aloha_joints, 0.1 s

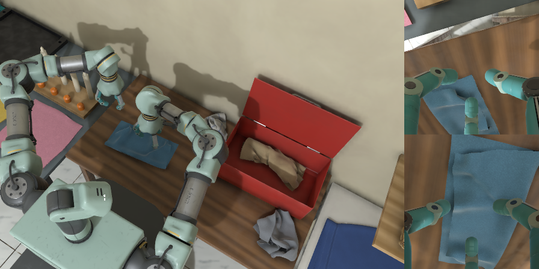R joints 103 -4 -105 79 134 -93 -61, 479 101 57, 0 0 -100, -98 21 0, 60, tips 0 -38 147, 33 19 147, -33 19 147. L joints 103 49 -99 96 -117 110 24, 514 297 94, 0 0 -100, 97 24 0, 40, tips 0 28 147, 24 -14 146, -24 -14 147. Torso joints 245. Base. Camera -84 -304 1232, 49 18 -85, 49 -87 10
[1.806, 0.860, -1.724, 1.675, -2.043, 1.925, 0.426, 0.28, 0.000, 0.028, 0.147, 0.024, -0.014, 0.146, -0.024, -0.014, 0.147, 1.806, -0.067, -1.828, 1.376, 2.343, -1.623, -1.069, 0.42, 0.000, -0.038, 0.147, 0.033, 0.019, 0.147, -0.033, 0.019, 0.147, 0.245, 0.000, 0.000, 0.000]

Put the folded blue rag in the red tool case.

[1.824, 0.885, -1.733, 1.642, -2.044, 1.944, 0.411, 0.28, 0.000, 0.028, 0.147, 0.025, -0.014, 0.147, -0.025, -0.014, 0.147, 1.771, -0.111, -1.790, 1.340, 2.315, -1.663, -1.209, 0.42, 0.000, -0.038, 0.147, 0.033, 0.019, 0.147, -0.033, 0.019, 0.147, 0.245, 0.000, 0.000, 0.000]
